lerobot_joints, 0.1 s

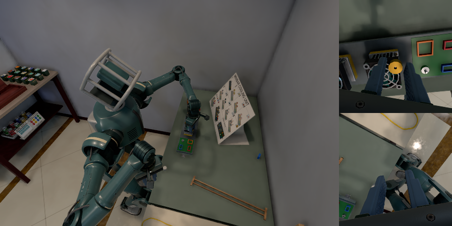R joints 114 70 -79 126 -61 112 111, 302 -279 273, 0 0 -100, -74 -67 1, 31. L joints 102 50 -104 115 -85 83 -136, 411 199 102, 0 0 -100, -33 -94 0, 28. Torso joints 293. Base. Camera 492 -600 1011, -20 69 -69, 97 26 -2
{"right_j1.pos": 114.3, "right_j2.pos": 70.3, "right_j3.pos": -78.6, "right_j4.pos": 126.5, "right_j5.pos": -61.3, "right_j6.pos": 111.9, "right_j7.pos": 110.7, "right_grip.pos": 28, "left_j1.pos": 101.9, "left_j2.pos": 50.3, "left_j3.pos": -104.0, "left_j4.pos": 114.8, "left_j5.pos": -85.1, "left_j6.pos": 82.7, "left_j7.pos": -136.2, "left_grip.pos": 26, "t1.pos": 292.9, "forward.pos": 0.0, "left.pos": 0.0, "turn_left.pos": 0.0}

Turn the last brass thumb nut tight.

{"right_j1.pos": 114.3, "right_j2.pos": 70.3, "right_j3.pos": -78.6, "right_j4.pos": 126.5, "right_j5.pos": -61.3, "right_j6.pos": 111.8, "right_j7.pos": 110.7, "right_grip.pos": 28, "left_j1.pos": 101.7, "left_j2.pos": 50.3, "left_j3.pos": -103.8, "left_j4.pos": 114.8, "left_j5.pos": -85.2, "left_j6.pos": 82.7, "left_j7.pos": -127.3, "left_grip.pos": 25, "t1.pos": 293.2, "forward.pos": 0.0, "left.pos": 0.0, "turn_left.pos": 0.0}
